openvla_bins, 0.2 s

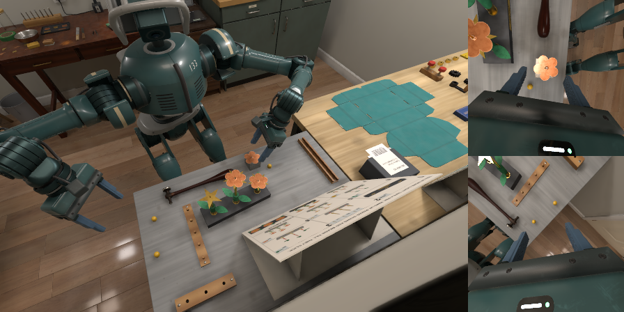R -303 132 541, 37 62 69, -20 78 -59, 74. L 84 -23 785, -37 65 67, -26 -76 60, 74. Base. Camera 694, -2 -61 -79

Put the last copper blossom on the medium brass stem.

128 128 128 128 128 128 172 125 136 137 128 128 128 168 128 128 128
